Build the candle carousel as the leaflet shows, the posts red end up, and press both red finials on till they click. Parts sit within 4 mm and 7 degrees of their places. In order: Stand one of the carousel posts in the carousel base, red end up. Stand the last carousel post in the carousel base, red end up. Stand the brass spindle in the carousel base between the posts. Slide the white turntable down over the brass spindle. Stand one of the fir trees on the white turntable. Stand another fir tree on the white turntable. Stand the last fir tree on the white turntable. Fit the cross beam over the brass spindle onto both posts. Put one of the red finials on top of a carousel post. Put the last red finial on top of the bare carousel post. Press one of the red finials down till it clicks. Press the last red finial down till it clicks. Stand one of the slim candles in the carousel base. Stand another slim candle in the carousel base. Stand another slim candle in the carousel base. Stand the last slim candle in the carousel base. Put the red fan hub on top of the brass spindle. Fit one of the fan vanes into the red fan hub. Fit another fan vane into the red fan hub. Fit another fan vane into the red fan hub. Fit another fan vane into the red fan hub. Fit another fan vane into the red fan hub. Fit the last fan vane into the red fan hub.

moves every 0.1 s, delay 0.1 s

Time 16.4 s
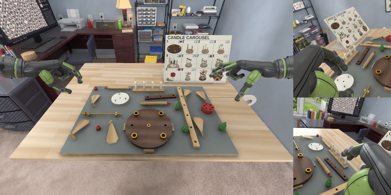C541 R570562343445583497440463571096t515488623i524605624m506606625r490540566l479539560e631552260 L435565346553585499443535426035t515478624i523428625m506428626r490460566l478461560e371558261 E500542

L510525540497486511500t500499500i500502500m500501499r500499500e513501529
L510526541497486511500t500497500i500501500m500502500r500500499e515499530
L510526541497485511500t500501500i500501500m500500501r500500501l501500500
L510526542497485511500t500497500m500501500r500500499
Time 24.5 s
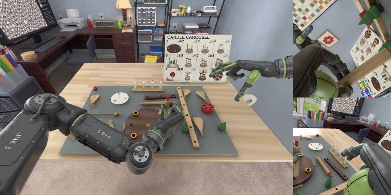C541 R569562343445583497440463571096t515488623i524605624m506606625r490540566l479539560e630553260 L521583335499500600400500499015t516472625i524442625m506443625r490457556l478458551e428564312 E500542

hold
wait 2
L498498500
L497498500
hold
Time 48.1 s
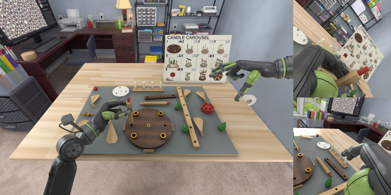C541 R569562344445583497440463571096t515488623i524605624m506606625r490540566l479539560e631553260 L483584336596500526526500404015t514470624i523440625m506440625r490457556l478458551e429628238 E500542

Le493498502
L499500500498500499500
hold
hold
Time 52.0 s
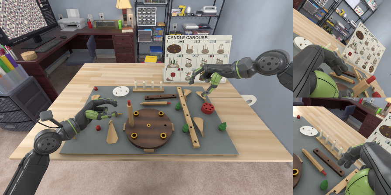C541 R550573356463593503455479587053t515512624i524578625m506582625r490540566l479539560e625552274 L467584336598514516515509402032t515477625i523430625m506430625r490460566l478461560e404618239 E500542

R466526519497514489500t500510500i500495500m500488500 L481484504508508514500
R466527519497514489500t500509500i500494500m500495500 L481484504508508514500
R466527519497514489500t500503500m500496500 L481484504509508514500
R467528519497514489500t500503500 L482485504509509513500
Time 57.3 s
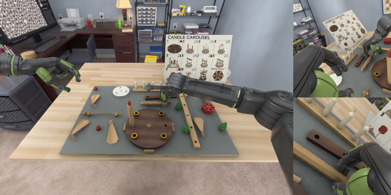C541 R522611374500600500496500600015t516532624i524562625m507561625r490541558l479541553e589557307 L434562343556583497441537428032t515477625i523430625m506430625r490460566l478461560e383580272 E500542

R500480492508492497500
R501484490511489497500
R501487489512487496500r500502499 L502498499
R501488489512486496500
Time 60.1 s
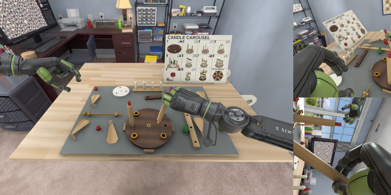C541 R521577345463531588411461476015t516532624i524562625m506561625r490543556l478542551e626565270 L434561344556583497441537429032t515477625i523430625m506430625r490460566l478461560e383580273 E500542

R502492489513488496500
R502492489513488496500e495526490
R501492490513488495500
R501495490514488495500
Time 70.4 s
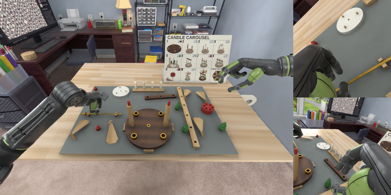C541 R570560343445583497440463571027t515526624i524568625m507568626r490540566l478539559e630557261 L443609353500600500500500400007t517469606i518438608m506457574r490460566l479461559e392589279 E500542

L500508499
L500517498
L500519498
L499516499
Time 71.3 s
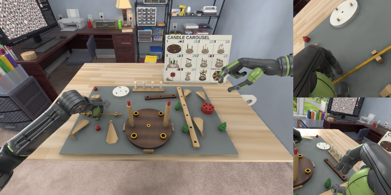C541 R570560343445583497440463571027t515526624i524568625m507568626r490540566l478539559e630557261 L443617353500600500500500400007t517469606i518438608m506457574r490460566l479461559e392592276 E500542

Li500505500
Lt500498500i500505500
Li500505500
Lt500499500i501505500
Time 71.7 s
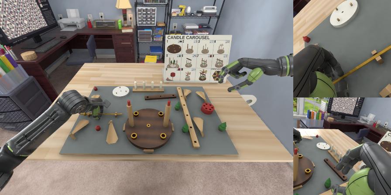C541 R570560343445583497440463571027t515526624i524568625m507568626r490540566l478539559e630557261 L443617353500600500500500400000t517464607i518443608m506457574r490460566l479461559e392592276 E500542

Lt500502499i500501499
Lt501499498i501503497m500500499r500500499l500500499
Lt501496497i501505496m500500497r500500497l500500497
Ll501500497
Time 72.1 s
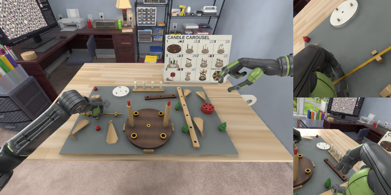C541 R570560343445583497440463571027t515526624i524568625m507568626r490540566l478539559e630557261 L443617353500600500500500400000t518464606i519445608m506457574r490460566l479461559e392592276 E500542

Lt500495498i501506497m500500497r500500497
Lm500500497r500500497l501499498
Lm500500497l500500498
Lm500500497r500500497l500500498
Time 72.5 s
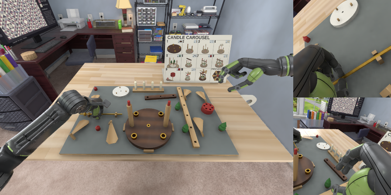C541 R570560343445583497440463571027t515526624i524568625m507568626r490540566l478539559e630557261 L443617353500600500500500400000t518463605i519446607m506457569r490460561l479460556e392592276 E500542

Lm500500497r500500497l500500498
L500498499i501506497m500500497l500499498
L500489499
L500478499m500500497r500499498l500499498
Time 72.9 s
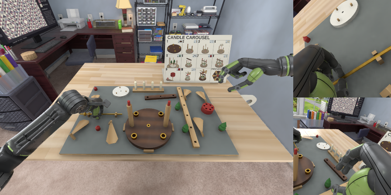C541 R570560343445583497440463571027t515526624i524568625m507568626r490540566l478539559e630557261 L444617353500600500500500400000t518462605i519447608m506456566r490460558l479460553e392592276 E500542

L503470501501499499500t501496498i501506497m500499498
L506465505502499499500t501495498
L510459510502498498500m500499499r499499499l500499499
L513453513503498497500
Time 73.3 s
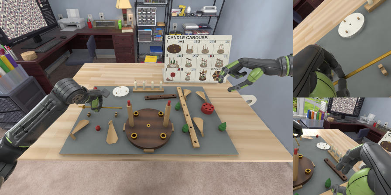C541 R570560343445583497440463571027t515526624i524568625m507568626r490540566l478539559e630557261 L446603355502600502501502400000t518463605i519447608m506456563r491459557l478459551e393589281 E500542

L514450514504498497500
L514450514503497497500r500498499
L514451513503497496500
L515450513504498496500e518473525
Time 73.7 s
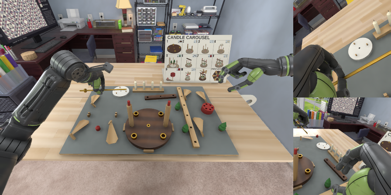C541 R570560343445583497440463571027t515526624i524568625m507568626r490540566l478539559e630557261 L452582362506600507505506400000t518463605i519447608m506455563r490458556l478458551e401581293 E500542

L514450514504498497500
L514450514504497497500
L514451513504497497500
L514451513504497497500
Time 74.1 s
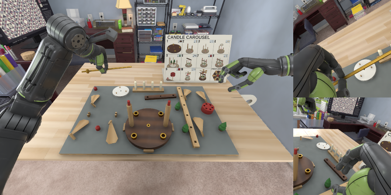C541 R570560343445583497440463571027t515526624i524568625m507568626r490540566l478539559e630556261 L459560369511599512509511401000t518463605i519447608m506455563r490457556l478458551e410569303 E500542

L514451513504497496500
L514452512504497496500
L515460508507495493500
L517471503510492490500
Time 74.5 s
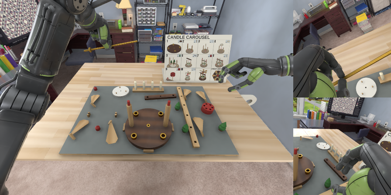C541 R570560343445583497440463571027t515526624i524568625m507568626r490540566l478539559e630556261 L466539375516597519515516403000t518463605i519447608m506455563r490457556l478458551e420554310 E500542

L516483499512490489500
L514490497512490489500
L513496495511491489500
L513498494511490489500
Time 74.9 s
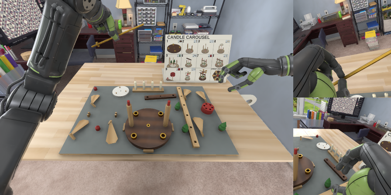C541 R570560343445583497440463571027t515526624i524568625m507568626r490540566l478539559e630556261 L474532376527589538533529410000t518463605i519447608m506455563r490457556l478458551e424554312 E500542

L513499494511490489500
L513500493511490489500
L513501493511490489500e508512500
L512501494510491490500
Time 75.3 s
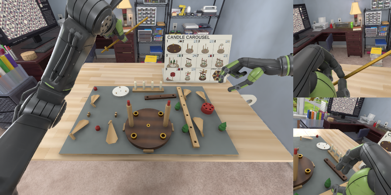C541 R570560343445583497440463571027t515526624i524568625m507568626r490540566l478539559e630556261 L480532374534575557551536422000t518463605i519447608m506455563r490457556l478458551e427561312 E500542

L507500496507494494500
L502499498
L499499498
hold
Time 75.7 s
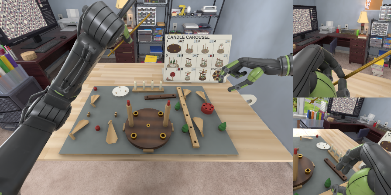C541 R570560343445583497440463571027t515526624i524568625m507568626r490540566l478539559e630556261 L484532374535568565559538429000t518463605i519447608m506455563r490457556l478458551e429565312 E500542

L499499498500500499500
L504500497504496495500
L510500495508492491500e508506500
L514501494510490490500e508501501
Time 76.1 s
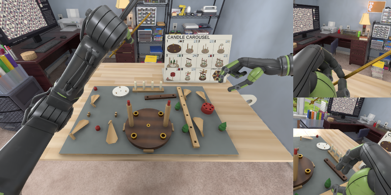C541 R570560343445583497440463571027t515526624i524568625m507568626r490540566l478539559e630557261 L485532373535563569564537433000t518463605i519447608m506455563r490457556l478458551e431566312 E500542

L515500494510490489500e512503501
L514501494510490489500e518506501
L514501494510489489500e522507501
L514502494510489489500e524508500
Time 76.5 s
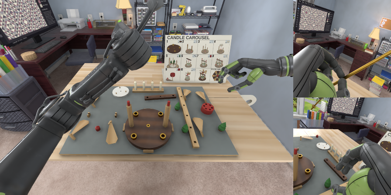C541 R570560343445583497440463571027t515526624i524568625m507568626r490540566l478539559e630556261 L492533372532546583579535450000t518463605i519447608m506455563r490457556l478458551e436568312 E500542

L514501493510489489500e524505500
L514502493509489488500
L514503493509489488500
L514506492510490489500e522499499
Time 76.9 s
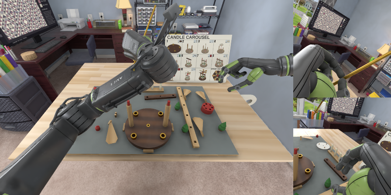C541 R570560343445583497440463571027t515526624i524568625m507568626r490540566l478539559e630556261 L498533370524528593592525469000t518462605i519447608m506455563r490457556l478458551e446570312 E500542

L513510490510490489500e522506496
L510519485509490490500e530527487
L508530479507491491500e531544478
L503538474505493493500e521548474
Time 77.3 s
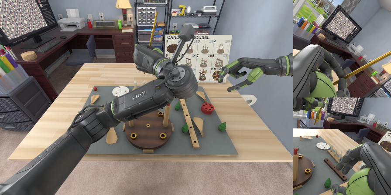C541 R570560343445583497440463571027t515526624i524568625m507568626r490540566l478539559e630557261 L503540365512511599598513486000t518462605i519447608m506455563r490457556l478458551e457576309 E500542

L499543472504496495500e510547472
L497545471503497496500e504544470
L496545471503496497500e502540469
L497545472503496497500e501536467
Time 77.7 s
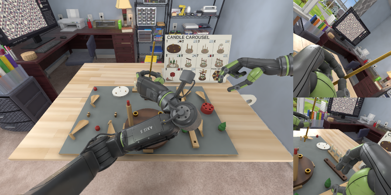C541 R570560343445583497440463571027t515526624i524568625m507568626r490540566l478539559e629557261 L503558353506505600600506494000t518462605i519447608m506455563r490457556l478458551e463597297 E500542

L498545473502497497500e499533466
L498542474502497497500e498528468
L497538477502497497500e498523471
L498529484502498498500
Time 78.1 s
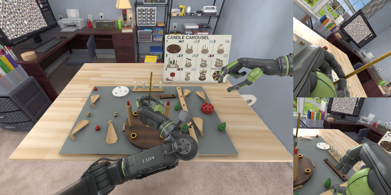C541 R570560344445583497440463571027t515526624i524568625m507568626r490540566l478539559e629557261 L502578341501501600600501499000t518462605i519447608m506455563r490457556l478458551e462611283 E500542

L499521492
L499511497
L499503499
hold
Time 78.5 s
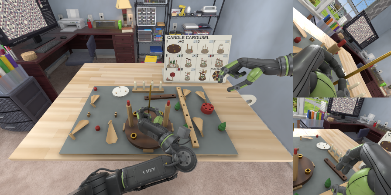C541 R570560344445583497440463571027t515526624i524568625m507568626r490540566l478539559e629557262 L502586338500500600600500500000t518462605i519447608m506455563r490457556l478458551e460616276 E500542

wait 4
L498498499
hold
hold
hold
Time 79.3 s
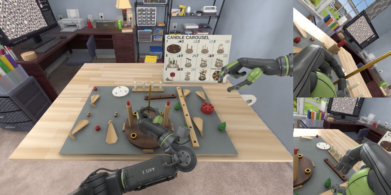C541 R570560344445583497440463571027t515526624i524568625m507568626r490540566l478539559e629557262 L502586338500500600600500500000t518462605i519447608m506455563r490457556l478458551e460616276 E500542

L498500498502500498500
L498502498503500497500
L498503498503500497500
L498502498503500498500e498500502
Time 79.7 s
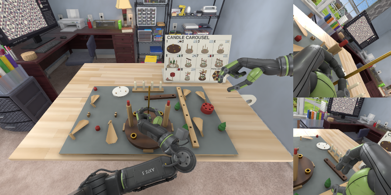C541 R570560344445583497440463571027t515526624i524568625m507568626r490540566l478539559e629557262 L502586338500497600600497500000t518462605i519447608m506455563r490457556l478458551e460617276 E500542

L498501498502500499500
hold
Lt501496499i501506496
hold
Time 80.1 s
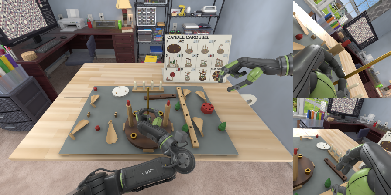C541 R570560344445583497440463571027t515526624i524568625m507568626r490540566l478539559e629557262 L502587338500495600600496500000t518462605i519447608m506455563r490457556l478458551e459617276 E500542

hold
hold
L500500500
hold
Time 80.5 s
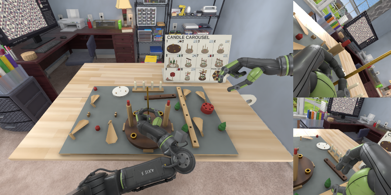C541 R570560344445583497440463571027t515526624i524568625m507568626r490540566l478539559e629557262 L502587338500495600600496500000t518463606i519447608m506455563r490457556l478458551e459617276 E500542

L499501499
L499501498
L499502499
L499504499
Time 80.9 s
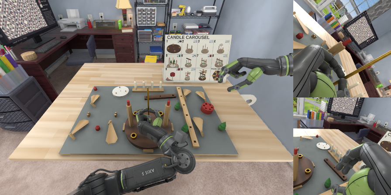C541 R570560344445583497440463571027t515526624i524568625m507568626r490540566l478539559e629557262 L502588338500495600600496500000t518463606i519447608m506455563r490457556l478458551e459617276 E500542

L498506499
L498508499
L499508499
L499506499
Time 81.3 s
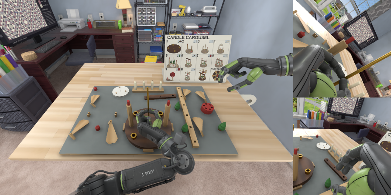C541 R570560344445583497440463571027t515526624i524568625m507568626r490540566l478539559e629557262 L502590338500494600600496500000t519463606i519447608m506455563r490457556l478458551e459617275 E500542

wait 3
Lt499496498i501505497
Lt500499499i501502499
Lt500501500i500499500
Lt500503500i499497500
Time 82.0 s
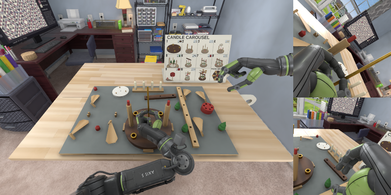C541 R570560344445583497440463571027t515526624i524568625m507568626r490540566l478539559e629557262 L502591338500495600600496500000t519463606i519447608m506455563r490457556l478458551e459618274 E500542

Lt500505501i499494500
Lt500506501i499491500m500501505r500502504l500502504
Lt499503500m500501504l500501503
Lm500499507r500502507l501502506
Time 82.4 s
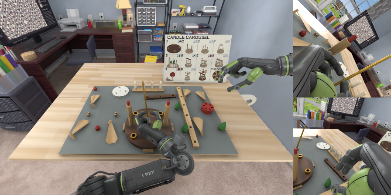C541 R570560344445583497440463571027t515526624i524568625m507568626r490540566l478539559e629557262 L502591338500495600600496500006t519469607i518440608m506456565r490458558l478459553e459618274 E500542

Lm500500506r500500504
Lt499500500m500500506r500500503l500500503
Lm500500502r500500502l500500502
Lm500500502r500500502l500500502
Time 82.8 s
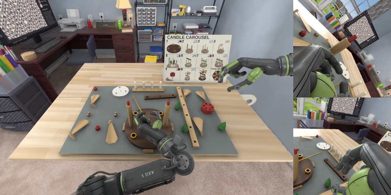C541 R570560344445583497440463571027t515526624i524568625m507568626r490540566l478539559e629557262 L502591338500495600600496500007t518469607i518437608m506456572r490459563l478460557e459618274 E500542

Lr500500502
Lr500500502
Lm500500501
Lr500501501
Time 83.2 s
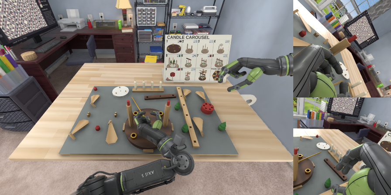C541 R570560344445583497440463571027t515526624i524568625m507568626r490540566l478539559e629557262 L502591338500495600600496500007t518469607i518437608m506456573r490459565l478460559e459618274 E500542

hold
L499499498
L498498489
L496498477e499507487
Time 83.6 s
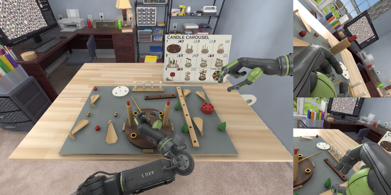C541 R570560344445583497440463571027t515526624i524568625m507568626r490540566l478539559e629557262 L502591337500495600600496500007t518469607i518437608m506456574r490460566l478460559e459618274 E500542

L483498474500503503500e482511483
L466498478499506506500e461515476
L453499483499508508500e447515470
L448499485499508510500
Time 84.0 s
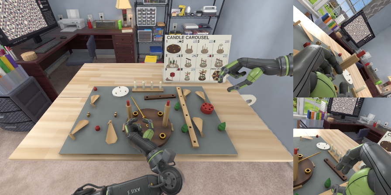C541 R570560344444583497441463571027t515526624i524568625m507568626r490540566l478539559e629557262 L492591328507497600600502493007t518469607i518437608m506456574r490460566l478460559e449623267 E500542

L455498489499510512500
L464498495499511513500
L474499501499511513500
L483498505498512513500
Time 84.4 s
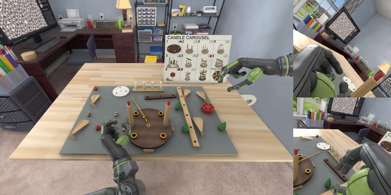C541 R570560344445583497440463571027t515526624i524568625m507568626r490540566l478539559e630557262 L475591324523502597595520477007t518469607i518437608m506456574r490460566l478460559e422622258 E500542

L488498507498512513500e458477505
L490498508498512513500
L492498510498512513500
L493498510499512513500
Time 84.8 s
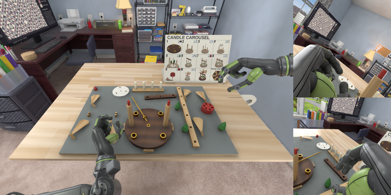C541 R570560344445583497440463571027t515526624i524568625m507568626r490540566l478539559e630557262 L471591328540511591584537459007t518469607i518437608m506456574r490460566l478460559e402612259 E500542

L493498510499512513500
L493497510498512513500
L493497510498512513500
L493498510498513513500
